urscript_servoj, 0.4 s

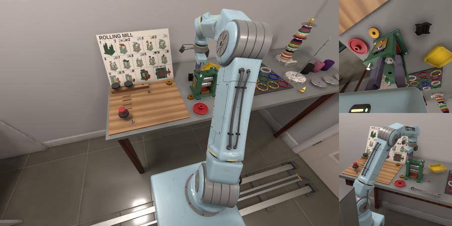R joints 23 32 13 76 -32 87 67, 605 -144 162, 0 1 -100, 98 -22 0, 25. Torso joints 375. Base. Camera 14 166 557, 61 -16 -78, -25 -97 0
servoj([0.3939, 0.5538, 0.2193, 1.3257, -0.5541, 1.5160, 1.1771])
rq_move(166)
set_torso([0.375])
set_base([0.000, 0.000, 0.0000])

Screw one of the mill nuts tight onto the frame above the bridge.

servoj([0.5071, 0.5608, 0.4317, 1.3540, -0.6700, 1.5145, 0.4079])
